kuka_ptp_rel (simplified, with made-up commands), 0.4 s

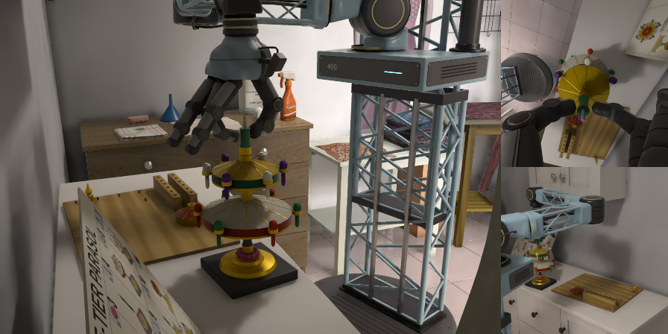R joints 29 87 95 101 -86 94 73, 695 219 1072, -1 0 -100, 100 -1 -1, 25, tips 0 -26 158, 30 123 158, 0 23 160, -30 123 159. Torso joints 642. Base. Camera 1204 898 1283, -58 -76 -30, -79 61 -2

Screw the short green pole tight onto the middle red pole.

PTP_REL {A1 -0.23, A2 1.06, A3 0.87, A4 -0.03, A5 -0.91, A6 1.08, A7 -34.10}
GRIP(24.9)
SET_index({index_x 0.0, index_y 1.1, index_z -1.2})
